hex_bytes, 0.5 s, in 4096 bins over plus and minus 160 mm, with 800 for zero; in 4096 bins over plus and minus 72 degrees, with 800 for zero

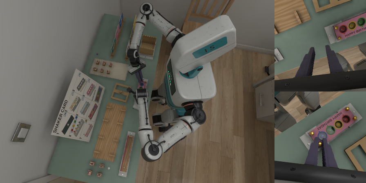R 65 1148 497, 26 89 -37, -82 0 -57, 11. L 51 1088 279, 0 100 0, 43 0 90, 32. Base. Camera 1191, 3 94 33, 100 -3 0

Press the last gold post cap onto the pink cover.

7D2801868800800800FFF800800800800800800C04800800800
